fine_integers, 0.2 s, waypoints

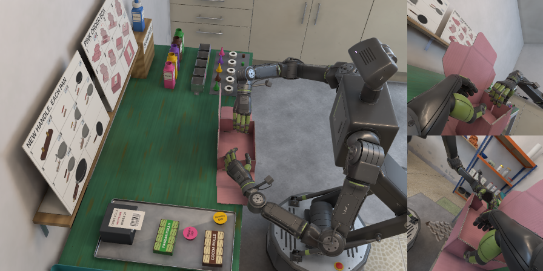R 450 -92 871, -2 20 -98, 0 98 20, 63, tips 15 8 124, 21 86 126, 4 86 125, -12 87 122, -27 89 109. L 456 92 885, -6 -98 -19, -87 15 -47, 33, tips 26 -29 123, 21 -77 125, 4 -77 125, -12 -79 121, -27 -80 109. Base. Camera 495 1230 2160, 7 -69 -72, -99 -12 2
44991,-9248,87063,66,-31102,-3128,6319,1491,773,12428,2073,8584,12578,404,8600,12488,-1238,8660,12170,-2736,8854,10892,45569,9156,88469,9643,-17603,13971,3297,2578,-2916,12293,2075,-7721,12518,415,-7704,12547,-1209,-7909,12138,-2749,-7972,10931,0,0,0

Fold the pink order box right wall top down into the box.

44928,-9440,86764,531,-30476,-2871,4117,1493,2009,12429,2072,7497,12521,405,7358,12490,-1238,7414,12171,-2734,7538,10900,45492,9100,87551,9604,-17658,14019,4512,1487,-1701,12414,2070,-7659,12521,418,-7697,12551,-1280,-7818,12126,-2767,-8017,10929,-16,7,3
